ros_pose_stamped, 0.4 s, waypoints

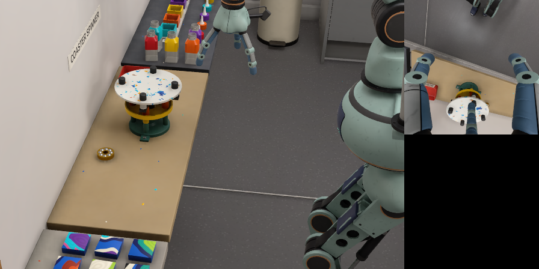R 377 77 995, 0 0 -100, 0 100 0, 142, tips 0 -82 147, 71 41 147, -71 41 147. Base. Camera 27 1594 1840, 22 -79 -57, -96 -28 2
pose: {position: {x: 0.3770, y: 0.0770, z: 0.9953}, orientation: {x: 0.000, y: 1.000, z: 0.001, w: 0.001}}
gripper: {position: 0.1421}
thumb: {thumb_x: 0.0000, thumb_y: -0.0818, thumb_z: 0.1467}
index: {index_x: 0.0707, index_y: 0.0408, index_z: 0.1467}
middle: {middle_x: -0.0707, middle_y: 0.0407, middle_z: 0.1468}
base: {forward: 0.0000, left: 0.0000, turn_left: 0.000}

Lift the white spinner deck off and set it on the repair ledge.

pose: {position: {x: 0.3776, y: 0.0775, z: 0.9950}, orientation: {x: 0.000, y: 1.000, z: 0.000, w: 0.000}}
base: {forward: 0.0609, left: 0.0457, turn_left: 0.000}
